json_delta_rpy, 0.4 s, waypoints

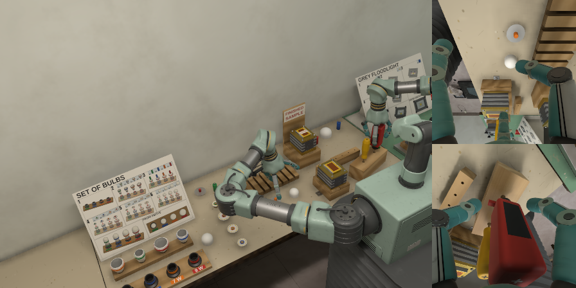R 479 -344 155, -10 -1 -100, -98 -19 10, 71, tips 0 -43 147, 38 22 147, -38 22 147. L 484 163 160, 0 -21 -98, 87 48 -11, 121, tips 0 27 146, 71 -41 147, -83 -48 140. Base. Camera -520 794 1344, 72 -28 -63, -44 -89 -12

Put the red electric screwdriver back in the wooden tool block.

{"right": {"position": {"x": 0.0, "y": 0.1, "z": 20.3}, "thumb": {"thumb_x": 0.0, "thumb_y": -0.6, "thumb_z": 0.0}, "index": {"index_x": 0.5, "index_y": 0.4, "index_z": -0.6}, "middle": {"middle_x": -0.6, "middle_y": 0.7, "middle_z": -0.5}}, "left": {"position": {"x": -0.1, "y": -0.3, "z": 0.2}, "rotation": {"roll": -0.7, "pitch": -0.1, "yaw": 0.0}, "thumb": {"thumb_x": 0.0, "thumb_y": -0.1, "thumb_z": 0.0}, "index": {"index_x": -0.4, "index_y": -0.3, "index_z": -0.1}, "middle": {"middle_x": -0.5, "middle_y": -0.1, "middle_z": -0.2}}, "base": {"forward": 0.0, "left": 0.1, "turn_left": 0.0}}
